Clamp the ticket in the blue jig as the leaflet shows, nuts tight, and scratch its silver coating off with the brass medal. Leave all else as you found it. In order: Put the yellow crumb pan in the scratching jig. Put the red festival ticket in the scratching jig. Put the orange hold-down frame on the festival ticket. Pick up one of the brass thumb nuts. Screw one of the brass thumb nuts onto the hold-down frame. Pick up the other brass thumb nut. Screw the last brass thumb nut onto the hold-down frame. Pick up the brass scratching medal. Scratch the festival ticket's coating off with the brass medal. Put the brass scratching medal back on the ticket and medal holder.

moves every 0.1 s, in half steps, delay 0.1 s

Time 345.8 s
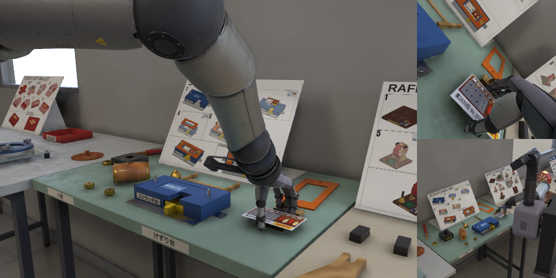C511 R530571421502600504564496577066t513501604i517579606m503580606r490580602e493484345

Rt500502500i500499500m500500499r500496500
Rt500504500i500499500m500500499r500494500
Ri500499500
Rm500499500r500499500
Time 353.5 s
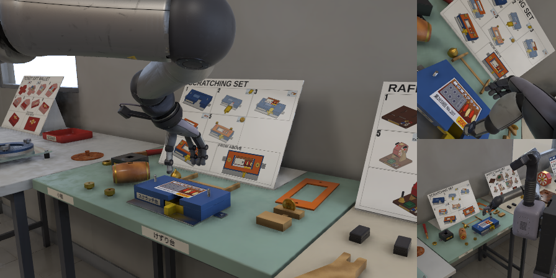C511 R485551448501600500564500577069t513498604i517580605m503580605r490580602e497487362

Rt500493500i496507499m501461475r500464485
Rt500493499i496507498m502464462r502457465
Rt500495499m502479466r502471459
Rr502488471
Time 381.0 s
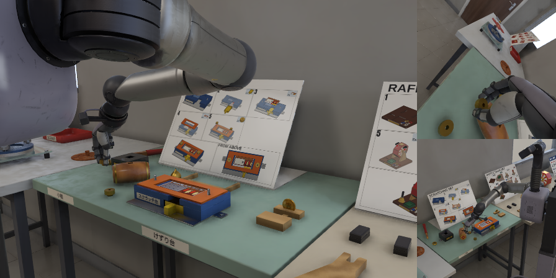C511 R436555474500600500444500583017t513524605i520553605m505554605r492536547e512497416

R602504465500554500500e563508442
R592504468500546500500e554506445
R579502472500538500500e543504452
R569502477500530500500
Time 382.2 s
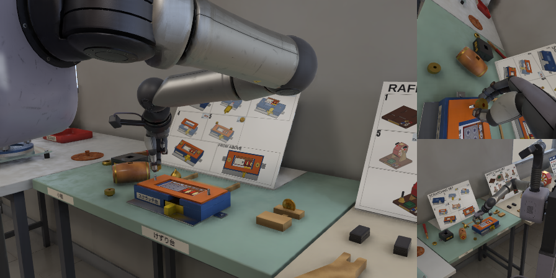C511 R467556464500600500491500600017t513524605i520553605m505554605r492536547e531498398

R496502502
R494504501
R494508501
R494510501
R496512502
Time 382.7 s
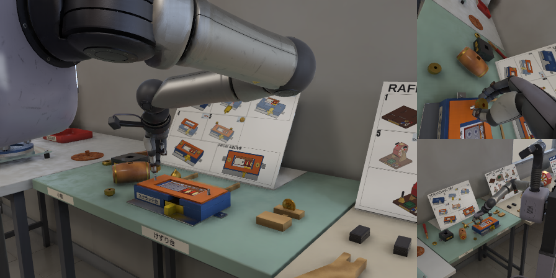C511 R466557464500600500491500600017t513524605i520553605m505554605r492536547e530498398

R496512500
R498512500
R498510500
R498510500
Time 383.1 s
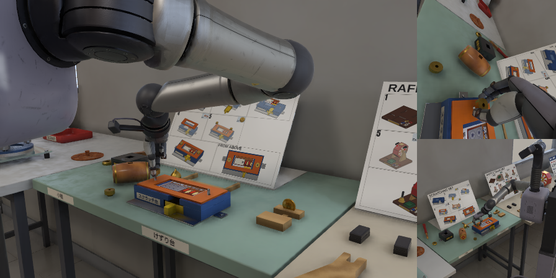C511 R466559464500600500491500600017t513524605i520553605m505554605r492536547e530499399

R498510500
R498510500
hold
hold
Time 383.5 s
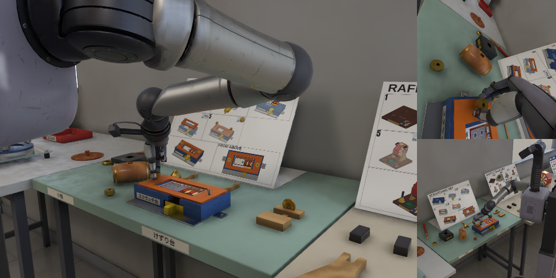C511 R466561464500600500491500600017t513524605i520552605m505554605r492536547e529500399

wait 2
R494500503t501510497i500497499m500495498
R489500507t500503499i500499499m500498499
R484500516t500499500i500501500m500501500
R478500520t501499500i500503500m500503500
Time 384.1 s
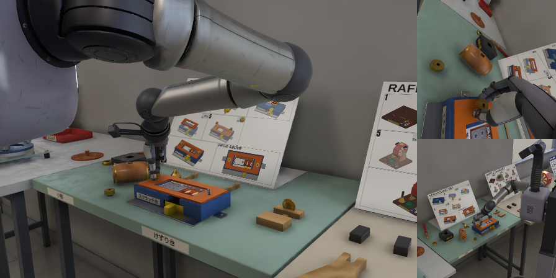C511 R466561465500600500491500600017t512523605i520552605m505554605r492536547e529500399

R471498505t501499500i500505501m500505501e484510514
R470498483t501500499m500504500e491512505
R490498459t500501499e510508483
R516498449i500502500r500499504e526502465
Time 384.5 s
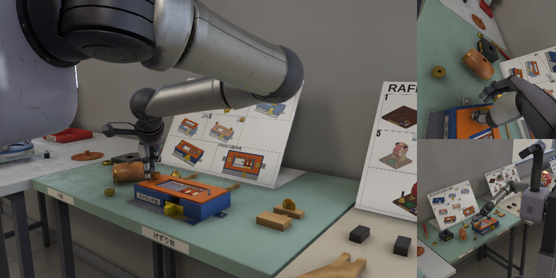C511 R462561466500600500491500600025t513520605i520556605m505558606r492536547e527502402

R536498462
R544500483t500501500m500498500r500499504
R551502497m498491498r500499504
R549504507m497485497
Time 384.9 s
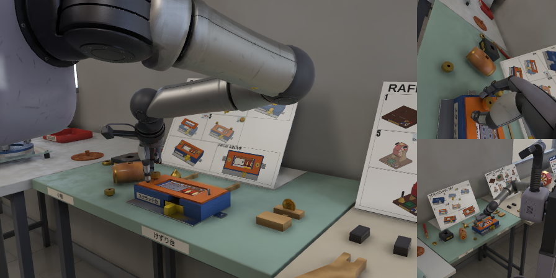C511 R464560460500600501490499599032t513520604i520558605m507571607r492535550e531501396

R539504532m498482496
R516502556i497489499m499484496
R472500555i497488498m500496499
R438498536i499496499m500503501
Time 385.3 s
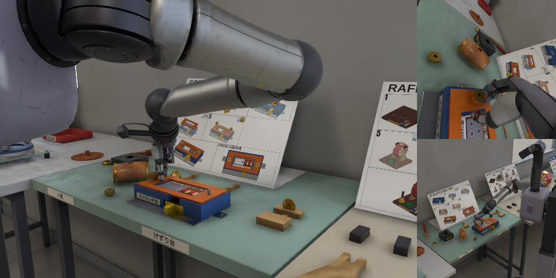C511 R471561464500600500491500600024t513520604i520560606m505554604r492534553e532500396

R432498497i500501500m501505502r500500501
R443498466t507506500e487514511
R476498447t512512500m500502501e510510483
R512498443t505507499m500501500e528506461
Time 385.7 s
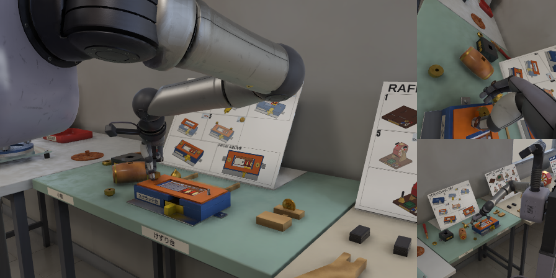C511 R462561466500600500491500600029t510515605i519557605m505557605r492534554e526501402

R539498460t501502500r500500501
R544498481t499499500
R551502497m498492498
R551502508t499499500m497486497
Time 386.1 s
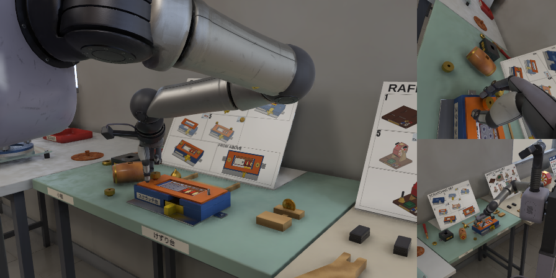C511 R464560460499600501490499599030t514521604i520558605m508570607r492534555e531501397

R539504534m497482496
R516502556i497491499m499483495
R474500556i497489499m500495499
R440498536i499496499m500503501
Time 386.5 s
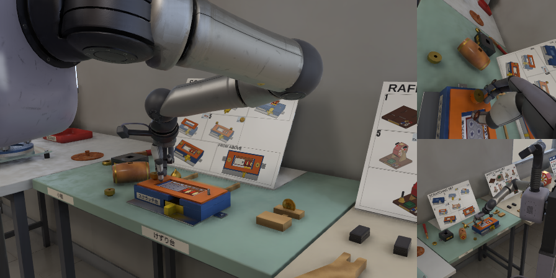C511 R471561464500600500491500600024t513520604i520560605m505554604r492534555e532499396

R432498497i500500501e469518531
R441498466t507507500i501502500m500504501
R474498447t512512500
R512500443
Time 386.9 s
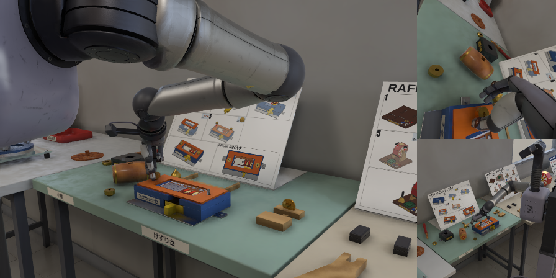C511 R462561466500600500491500600029t509515605i520557606m505557605r492534555e526501402

R539500458t501501500
R544498481t499499500
R551502497
R551502508m497486497
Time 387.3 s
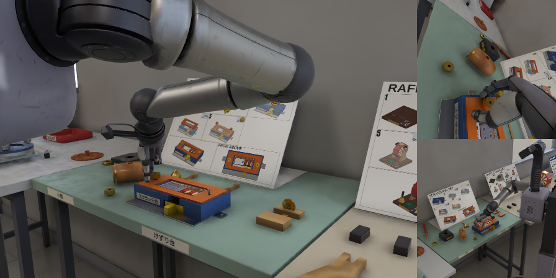C511 R464560460499600501490499599030t514521604i520558605m508570607r492534555e531500397

R539504534m497482497
R516502558i496491499m499483496
R474500556i496489499m500495499e465508547
R440498536i499496500m501502501e456518550
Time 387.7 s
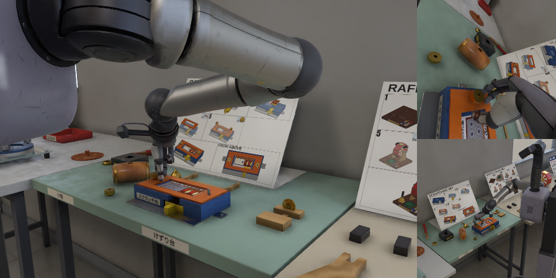C511 R471561464500600500491500600024t513521604i521561605m505555604r492534555e532499396

R432500495i500500501m501505501
R442498464t507506500i501501500m500504501
R474498447t513511501
R512500445i500501500
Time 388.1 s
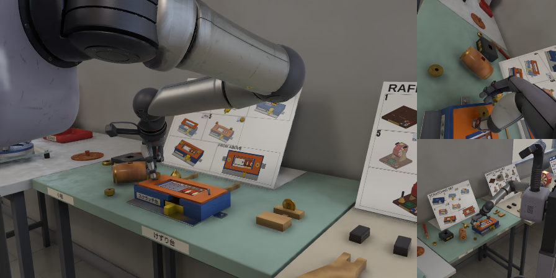C511 R462561466500600500491500600029t509515604i520557606m505557605r492534555e527501402

R539500460t501502500
R544498481t499499500
R551502497
R551502508t499499500m497486497
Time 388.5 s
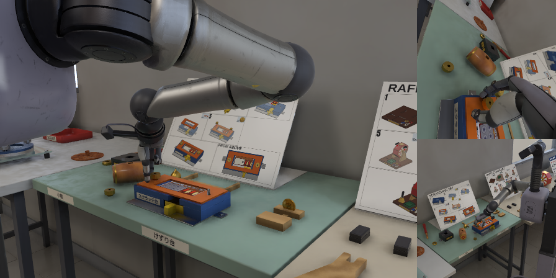C511 R464560460499600501490499599030t514521605i520558606m508570607r492534555e531500397

R539502532i499497499m497482496
R514502556i497490499m499484496e481500528
R472500555i497489498m500496499e465508547
R440500536i499496499m501503501e458512550
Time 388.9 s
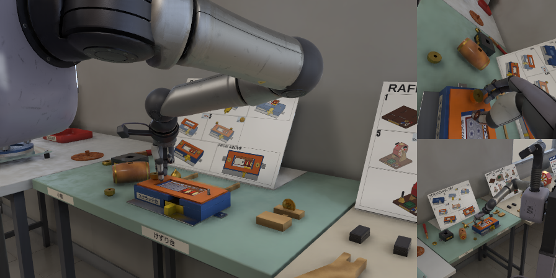C511 R471561463500600500490500600027t513520605i521563606m505556604r492534555e532499396

R434500497i501500500m501505502e468514533
R443498466t507506500i501502501e485514512
R474496447t513512500e510510483
R512498445t506507499m500501500
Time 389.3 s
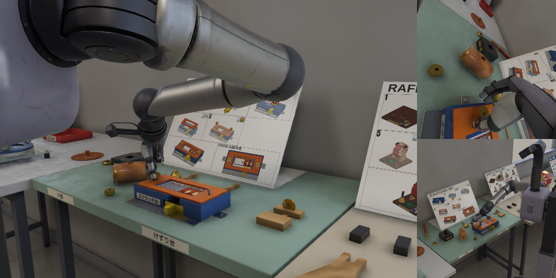C511 R462561466500600500491500600030t509515605i520557605m505557605r492534555e526501402

R537498460t501502500
R544500481t499499500
R551502497m498493498
R551504508t499499500m497486497
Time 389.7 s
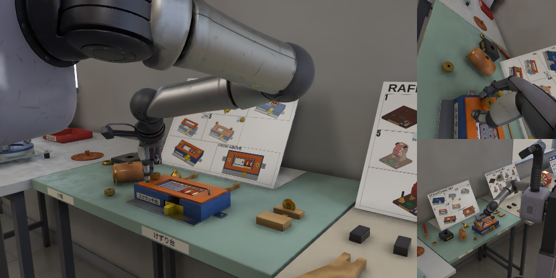C511 R464560460499600501490499599030t514521604i520558606m508569607r492534555e531500397

R539504532m497482496
R516502556i496491498m499484496
R474500556i497489498m499496499
R444498536i499496499m500503501
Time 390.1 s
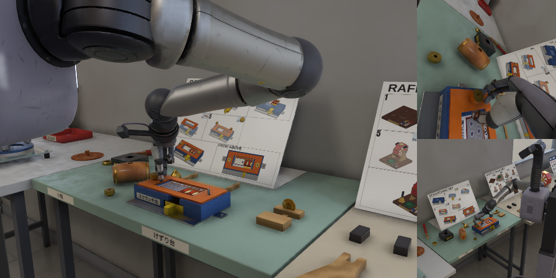C511 R471561464500600500491500600024t513520604i521560606m505554604r492534555e532499396

R458498497i500500501e482512518
R487498472t507506500m501504501
R501498470t512510500i500501500
R506498483500500500500t510510500
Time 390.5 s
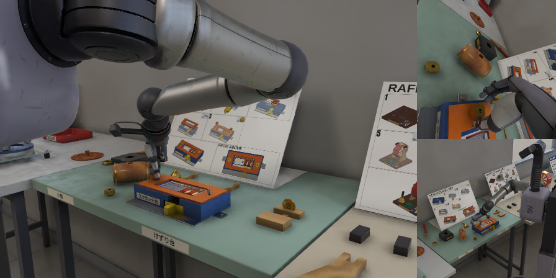C511 R466561467500600500491500600032t504513604i520557605m505557605r492534555e528500400

Rt506507499
Rt500501500
Rt498499500
Rt497499500
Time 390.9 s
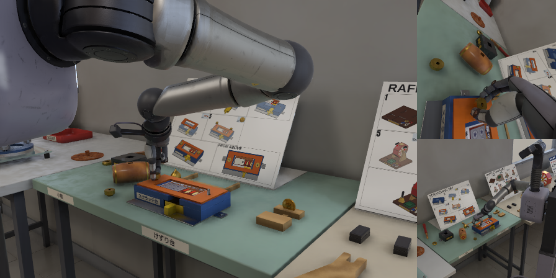C511 R467561464500600500491500600023t515522604i520558605m506558605r492534555e530500399

R491498505t497499500
R480498518t497499500
R468498515
R462498496
R477500475
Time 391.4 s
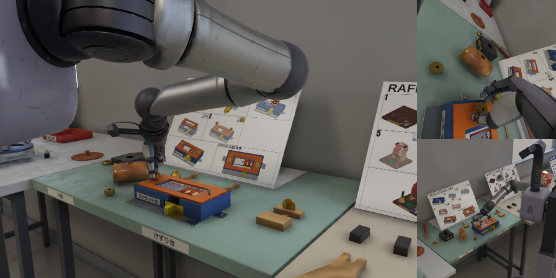C511 R464561466500600500491500600028t512517605i520558605m506558605r492534555e528500401

R502500462
R526500467t501501500
R538500480
R541500492
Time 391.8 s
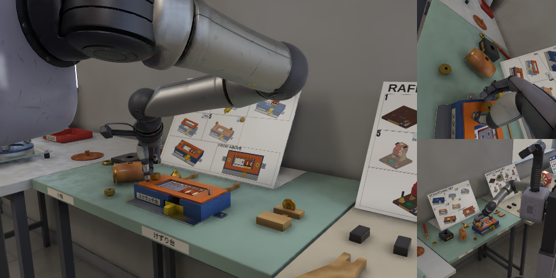C511 R463561462500600500490500600027t512520605i520558605m506561606r492534555e529500400

R544500499m498492499e521494472
R537502512m498489498e509498487
R522502535m498489498e495500508
R493500544i498491499m499496499e479502530
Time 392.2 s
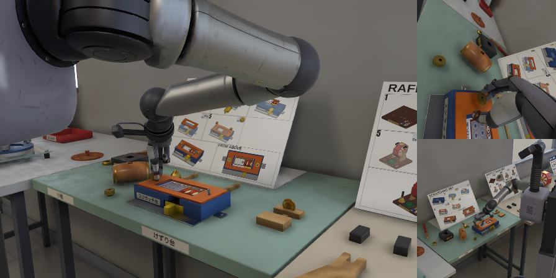C511 R468560462500600500490500599031t512521605i521565606m506562606r492534555e532499396

R460498538m500501500e467508541
R442498512i500499500
R440498481m501502500
R458498463t508508499
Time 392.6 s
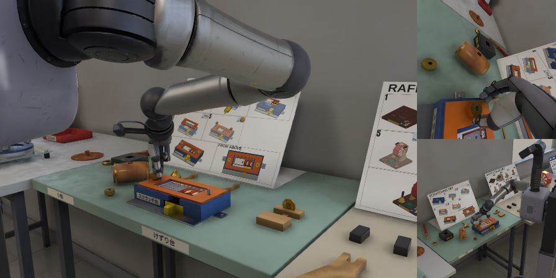C511 R467561467500600499491501600030t505514605i519557605m505557605r492534555e528499401

R492500459t507509499i500501500
R524500464t502502500
R539500478
R543500493t499499500m499498500
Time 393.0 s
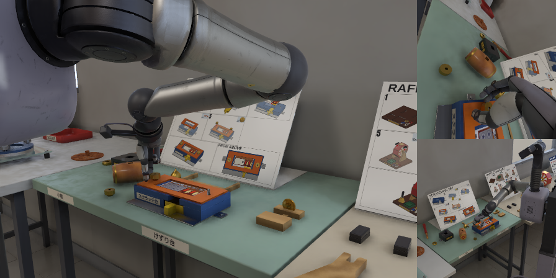C511 R463561462500600500490500600025t514522604i520558605m506560605r492534555e529500400

R546502499m498492499
R539502512m498489498
R524502535i499494499m499489497
R493500546i498491499m500495499e477508530
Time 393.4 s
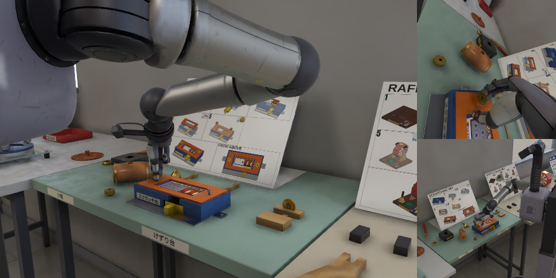C511 R469561462500600500490500600029t513521604i521565606m505560606r492534555e532498396

R458498538i499493499m500501500e467510541
R442498512i500499500e468516535
R440498481
R457498465t508508500
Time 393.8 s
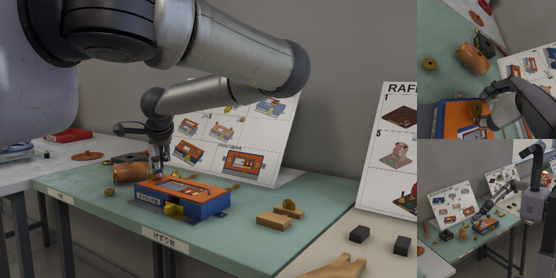C511 R467561467500600499491501600030t506514604i520556605m505557605r492534555e528499401

R492498459t506508500i500501500
R524500464t501502500
R541500478
R543500493
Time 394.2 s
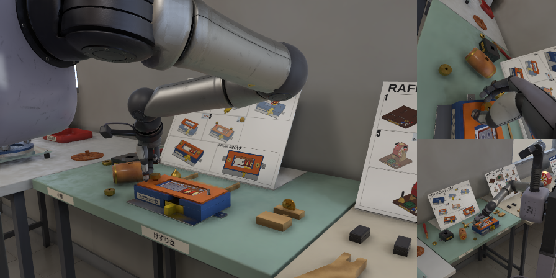C511 R462561462500600500491500600024t514521604i520558605m505558605r492534555e529500400

R546502499
R539502514m498488498
R530502537m499487497
R505502547i497493499m499489497
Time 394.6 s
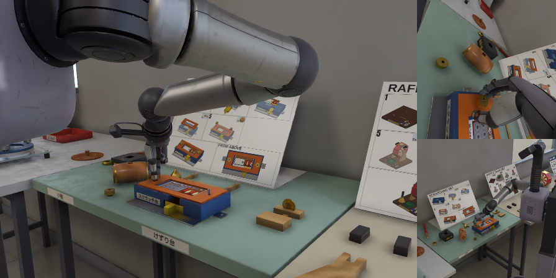C511 R468560462499600500489500599030t513521604i523564606m505564606r492534555e532498396

R464500536i498494500m500499500
R454498513i500499500m500503501e475514527
R475498485
R495498475t509506500
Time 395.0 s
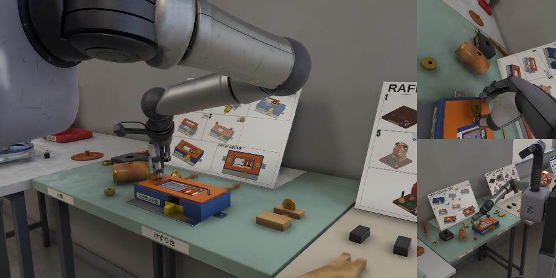C511 R467561468500600499491501600028t505516604i520557605m505556605r492534555e528499401

R500498478t512506500
Rt507506500
hold
Rt499500500
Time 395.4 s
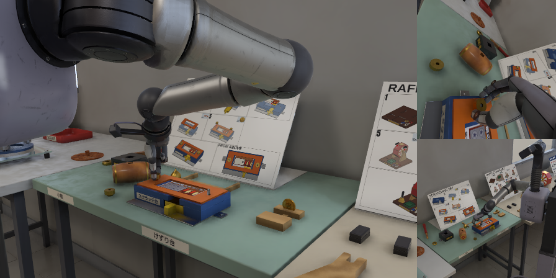C511 R467561464500600500490500600024t515521604i520558605m505558605r492534555e530499399

Rt497499500
Rt497500500i500496500m500496500
R500500500t498500500
R500502500i500495500m500495500
